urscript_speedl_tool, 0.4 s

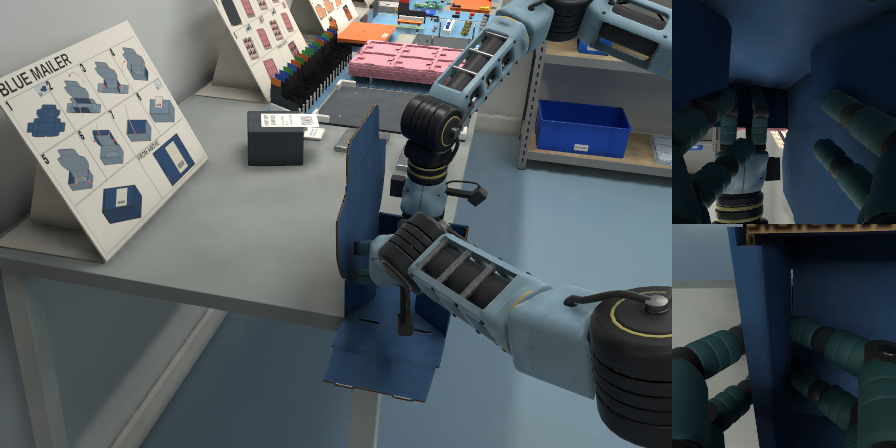R 158 577 1017, 4 99 13, -27 14 -95, 6, tips 19 -12 128, 19 10 127, -19 10 127, -19 -11 128. L 101 521 864, -2 57 82, -100 0 -2, 53, tips 19 31 131, 19 -39 131, -19 -28 131, -19 29 131. Base. Camera 592, 2 47 88, 100 -4 0

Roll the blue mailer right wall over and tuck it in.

speedl(in_tool([0.001, 0.000, 0.000, 0.00, 0.00, 0.00]), a=5) # right
rq_move(254) # right
set_thumb([0.000, 0.000, 0.000]) # right
set_index([0.000, 0.000, 0.000]) # right
set_middle([0.000, 0.000, 0.000]) # right
set_ring([0.000, 0.000, 0.000]) # right
speedl(in_tool([0.062, 0.008, -0.184, 0.27, 0.00, -0.30]), a=5) # left
rq_move(156) # left
set_thumb([0.001, -0.003, -0.001]) # left
set_index([0.000, 0.009, 0.001]) # left
set_middle([0.000, 0.000, 0.000]) # left
set_ring([0.000, 0.000, 0.000]) # left
set_base([0.000, 0.000, 0.000])
